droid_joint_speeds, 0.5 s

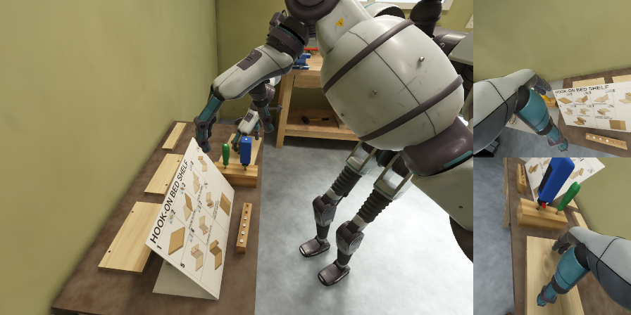R joints 62 85 -80 133 35 -46 46, 452 -339 69, -7 -10 -99, 93 35 -10, 112, tips 21 -10 153, 30 123 155, 6 124 154. L joints 91 37 -49 111 53 -105 54, 713 124 470, 0 0 -100, -100 0 0, 119, tips 22 14 152, 30 -130 154, 6 -130 154. Torso joints 521. Base. Camera 878 495 727, -32 -72 -62, -92 39 1

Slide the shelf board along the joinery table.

[0.10, -0.04, 0.02, -0.09, 0.72, 0.13, -1.12, 0.07, 0.000, 0.009, 0.003, 0.000, 0.007, -0.002, 0.000, 0.002, 0.000, 0.00, 0.00, 0.00, 0.00, 0.00, 0.00, 0.00, 0.00, 0.000, 0.000, 0.000, 0.000, 0.000, 0.000, 0.000, 0.000, 0.000, 0.000, 0.000, 0.000, 0.000]
